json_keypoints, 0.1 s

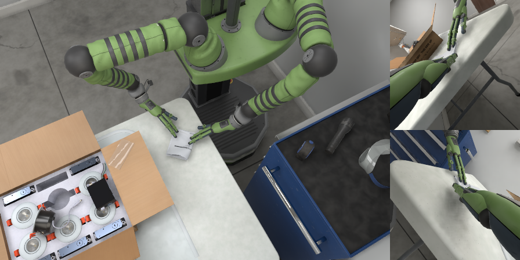R 108 -451 715, 27 -4 -96, 90 36 23, 32, tips 63 122 84, 26 163 111, 3 175 117. L 320 -247 725, 17 -23 -96, 30 94 -17, 31, tips 63 -122 85, 27 -162 112, 5 -174 119. Camera 768 -586 2061, -37 19 -91, 46 89 0
{"right": {"points": [75.8, -445.7, 830.5, 84.4, -460.4, 708.9, 131.3, -441.8, 721.1], "thumb": [62.9, 122.3, 84.4], "index": [26.2, 163.4, 110.8], "middle": [3.2, 175.0, 117.0]}, "left": {"points": [299.2, -219.3, 840.4, 327.5, -222.6, 721.0, 312.4, -270.7, 729.7], "thumb": [62.9, -122.1, 84.8], "index": [27.0, -162.5, 112.2], "middle": [4.5, -174.0, 119.1]}}

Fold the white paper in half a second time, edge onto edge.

{"right": {"points": [76.4, -445.6, 830.2, 84.6, -460.5, 708.7, 130.1, -442.2, 720.0], "index": [27.0, 161.5, 112.9], "middle": [4.1, 173.6, 119.4]}, "left": {"points": [298.4, -220.6, 848.8, 327.0, -222.8, 729.7, 312.5, -269.2, 737.3], "thumb": [63.5, -122.2, 85.1], "index": [28.0, -160.4, 114.7], "middle": [4.4, -171.8, 120.9]}}
